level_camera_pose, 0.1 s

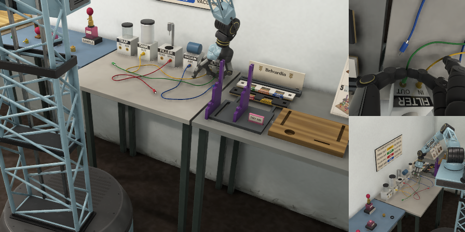R 215 797 1690, -9 98 18, -95 -14 27, 0, tips 0 -12 159, 30 95 177, 0 8 162, -30 94 177. Camera 830, 1 52 86, 100 -3 0
R554699672491598518405486527000t500500500i500500500m500500500r500500500

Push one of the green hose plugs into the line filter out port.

R554699673491598518405486527000t500516489m500474481
